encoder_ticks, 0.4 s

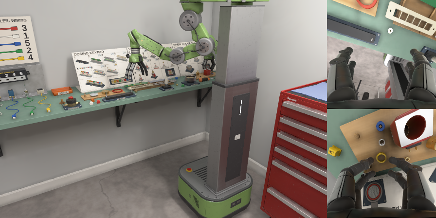R joints 20 16 38 49 133 129 39, 561 -369 888, 0 0 -100, 27 96 0, 32, tips 18 -24 147, 18 24 147, -18 24 146, -18 -23 146. L joints 40 -33 90 60 70 -159 137, 356 428 988, -1 0 -100, 29 -96 0, 126, tips 18 74 147, 18 -74 147, -18 -74 147, -18 74 147. Torso joints 753. Base. Camera -1139 1103 1407, 80 -47 -38, -51 -86 -1
2272,2231,2482,2601,3567,3518,2497,32,18,-24,147,18,24,147,-18,24,146,-18,-23,146,2502,1675,3066,2729,2839,238,3603,126,18,74,147,18,-74,147,-18,-74,147,-18,74,147,753,0,0,2048

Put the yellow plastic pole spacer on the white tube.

2271,2236,2453,2604,3591,3481,2521,27,18,-20,146,18,20,146,-18,22,146,-18,-21,146,2502,1675,3066,2730,2839,238,3603,126,18,74,147,18,-74,147,-18,-74,147,-18,74,147,753,0,0,2048
